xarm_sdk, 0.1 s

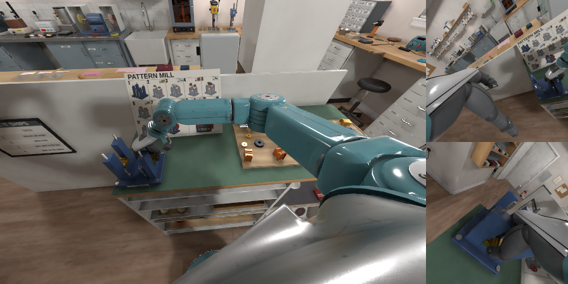R 524 6 933, 1 -1 -100, 42 91 -1, 24, tips 15 27 124, 24 66 125, 7 66 126. L 413 230 1322, 0 0 -100, -100 0 0, 96, tips 15 12 123, 21 -106 124, 4 -106 125. Base. Head -30 48. Camera 130 -39 1381, 58 -34 -74, -50 -87 0
right.set_servo_cartesian([524.0, 6.4, 933.2, -179.6, 0.8, 155.0])
right.set_gripper_position(209)
right.move_thumb(15.4, 27.1, 124.3)
right.move_index(23.5, 65.7, 125.4)
right.move_middle(6.6, 65.7, 125.5)
left.set_servo_cartesian([413.2, 230.5, 1322.2, 179.9, 0.0, -89.9])
left.set_gripper_position(850)
left.move_thumb(15.2, 12.0, 123.1)
left.move_index(21.2, -105.7, 124.2)
left.move_middle(4.1, -106.2, 125.3)
base.move(0.0, 0.0, 0.0)
head.move(-30.0, 47.9)

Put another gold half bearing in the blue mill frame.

right.set_servo_cartesian([523.4, 5.6, 929.5, -179.5, 0.8, 154.9])
right.set_gripper_position(80)
right.move_thumb(18.1, 47.0, 118.3)
right.move_index(22.7, 55.3, 122.5)
right.move_middle(6.0, 56.2, 122.1)
left.set_servo_cartesian([412.9, 230.1, 1322.4, 180.0, 0.0, -90.0])
base.move(0.0, -0.2, 0.0)
